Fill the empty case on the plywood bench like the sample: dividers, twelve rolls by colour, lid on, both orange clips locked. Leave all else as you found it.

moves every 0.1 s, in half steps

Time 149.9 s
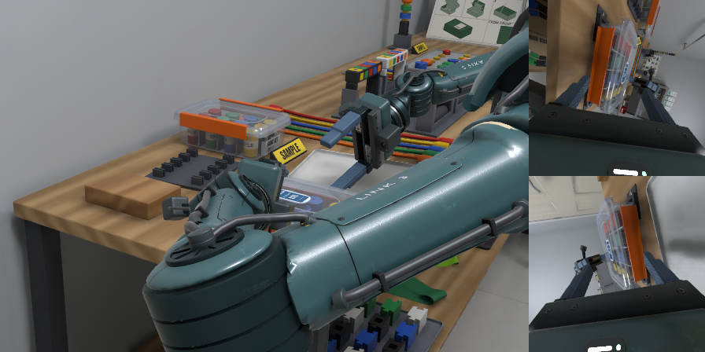C522 R531600504433540437521591535090e639558552 L510601466525539588521409535093e498563343

hold
hold
R478514498500498500500 L490514519
R459528495 L482526537
R457530492e460542497 L485526540
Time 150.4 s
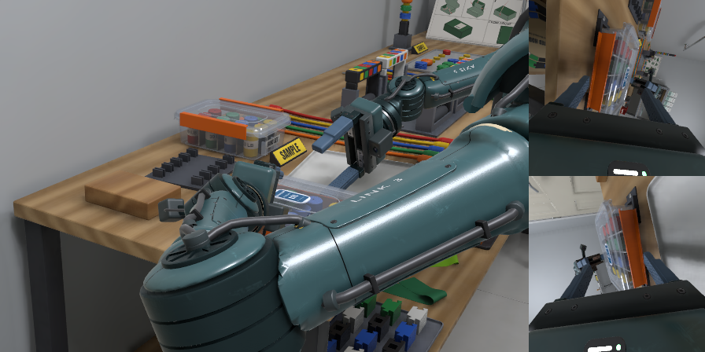C522 R527603503433539437521591535090e635561553 L508604470526540588521409535093e496566347

R468522488e471542493 L496518534
R480514484e481530494 L505514527
R484510484501500502500 L507512521
R489508483 L510508518
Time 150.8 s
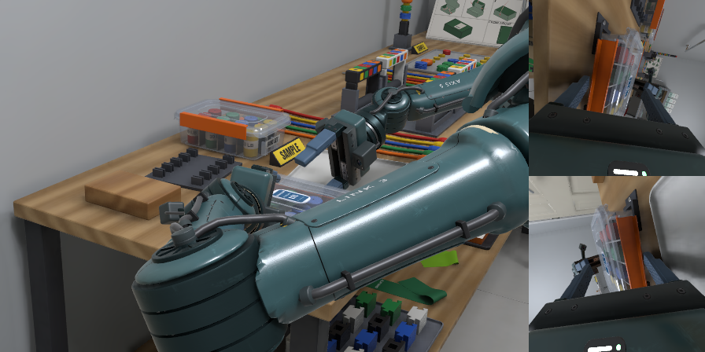C522 R521607500433539437521591535090e630567552 L508607476526540588521409535093e494568353

R491508484 L510506515
R495502491e496508497 L504502507
R499496498e504512495 L500496500
R503492505 L497494495
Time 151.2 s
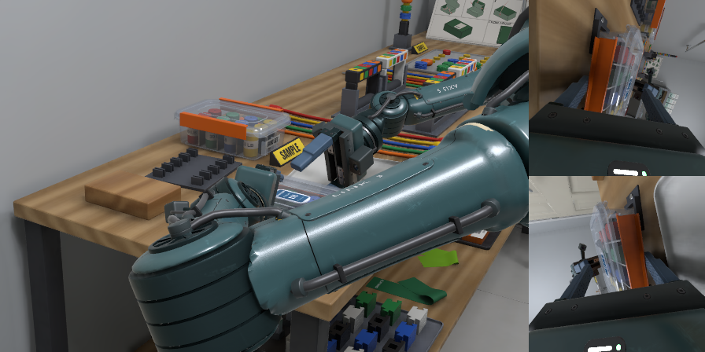C522 R520607498433539437521591535091e629570551 L509607478525540588521409535093e493568356

R508490510 L495492491
R508490511 L493490488
R507490512 L493488488
R506492511 L493490488
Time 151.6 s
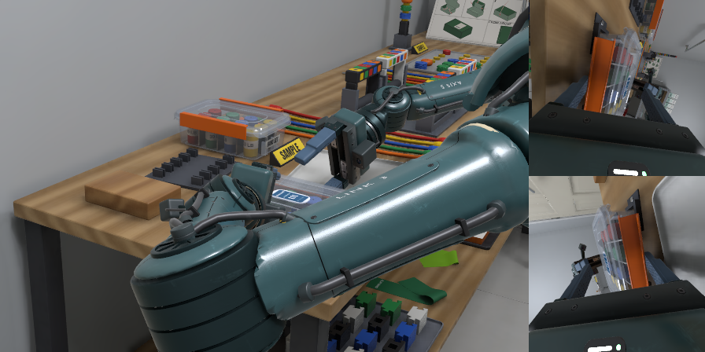C522 R522606500433539437521591535091e631569551 L508606475525540588521409535093e494567353

R508492511 L493492488
R508490511 L494490489
R506488511 L495488491
R505488509 L495486491
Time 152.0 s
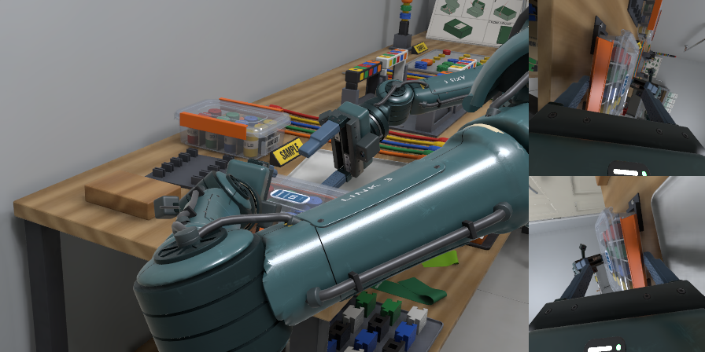C522 R523604502433539437520591535090e633567551 L506604473525540588521409535093e495567350

R504486507 L494484494e499488494
R502484504 L496484497e498488496
R500482500 L500484500e497490499
R499482498 L501482502e497490499
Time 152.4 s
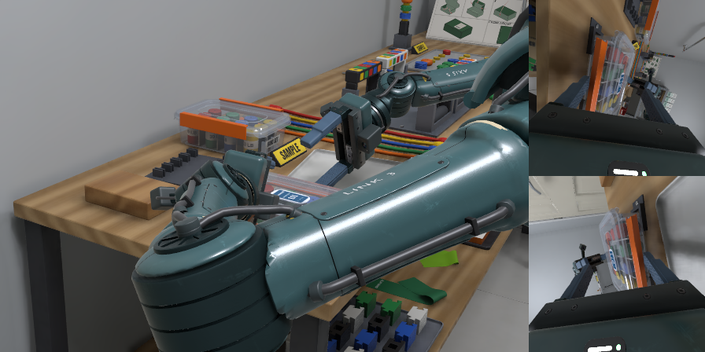C522 R524600504433539437520591535090e634566552 L506600472525540588521409535093e495564349

R498482496 L503482505e495486503
R496482493 L504482507
R495484491 L507482508
R492484489 L508484511
